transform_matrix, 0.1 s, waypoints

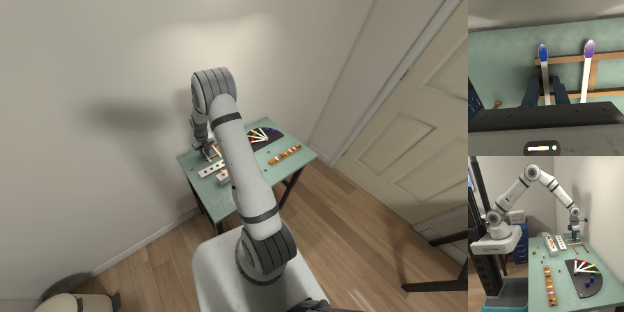R 623 34 20, -1 0 -100, 20 -98 0, 24. Camera -4 120 706, 60 -25 -76, -39 -92 0
matrix: 0.979 0.202 -0.006 0.623 0.202 -0.979 0.001 0.034 -0.006 -0.002 -1.000 0.020; gripper: 0.024

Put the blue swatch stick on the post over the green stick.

matrix: 0.979 0.202 -0.006 0.623 0.202 -0.979 0.001 0.034 -0.006 -0.003 -1.000 0.021; gripper: 0.000
